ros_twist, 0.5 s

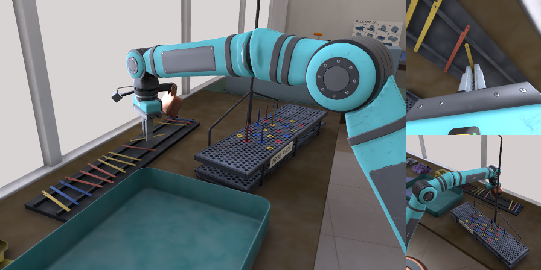R 953 79 40, 0 0 -100, 97 -23 0, 7. Base. Camera 189 600 438, 65 -65 -39, -70 -72 2

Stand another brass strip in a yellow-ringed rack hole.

twist: {linear: {x: -0.001, y: 0.000, z: -0.020}, angular: {x: 0.00, y: 0.00, z: -0.84}}
gripper: {position: 0.005}
cmd_vel: {linear: {x: 0.000, y: 0.000}, angular: {z: 0.000}}
